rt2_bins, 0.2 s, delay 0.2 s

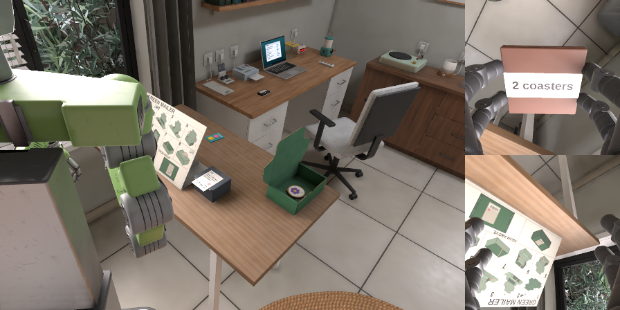R 393 -120 207, 54 0 -84, 0 100 0, 116, tips 19 -66 147, 18 66 147, -18 66 147, -18 -65 147. L 418 136 126, 0 0 -100, 25 97 0, 75, tips 19 46 147, 18 -45 147, -18 -45 147, -18 46 147. Base. Camera -541 -336 953, 78 -15 -60, -13 -99 7

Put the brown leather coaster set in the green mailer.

0 136 134 128 127 130 128 22 128 128 128 128 128 128 128 128 128 128 128 128 135 133 126 127 130 128 134 128 128 128 128 128 128 128 128 128 128 128 128 97 112 137
